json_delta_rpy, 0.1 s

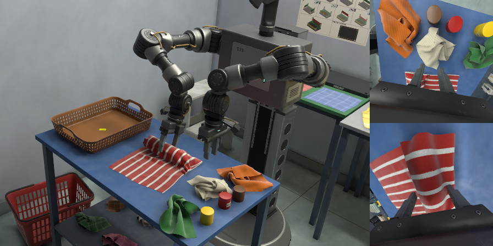R 510 -107 41, 31 1 -95, -95 -5 -31, 76. L 539 140 143, 0 0 -100, 100 -1 0, 34. Base. Camera 1591 918 947, -67 -58 -47, -68 73 7

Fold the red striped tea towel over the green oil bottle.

{"right": {"position": {"x": 0.4, "y": -0.6, "z": -0.1}}}
